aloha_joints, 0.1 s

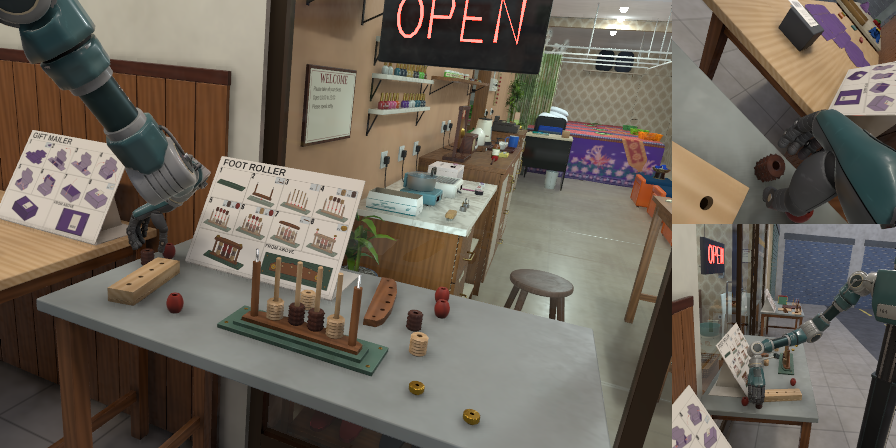R joints 14 33 -1 63 70 -72 -82, 496 -343 51, 1 0 -100, 51 86 0, 50, tips 15 14 125, 21 79 126, 4 79 126, -12 79 122, -27 82 110. Torso joints 884. Base. Camera -784 -303 504, 88 -38 -28, -37 -93 9
[0.252, 0.582, -0.021, 1.101, 1.219, -1.258, -1.429, 0.52, 0.015, 0.014, 0.125, 0.021, 0.079, 0.126, 0.004, 0.079, 0.126, -0.012, 0.079, 0.122, -0.027, 0.082, 0.110, 0.884, 0.000, 0.000, 0.000]

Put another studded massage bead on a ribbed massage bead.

[0.275, 0.555, -0.031, 1.005, 1.217, -1.219, -1.500, 0.32, 0.015, 0.025, 0.125, 0.021, 0.067, 0.126, 0.004, 0.068, 0.125, -0.013, 0.068, 0.122, -0.027, 0.073, 0.109, 0.884, 0.000, 0.000, 0.000]
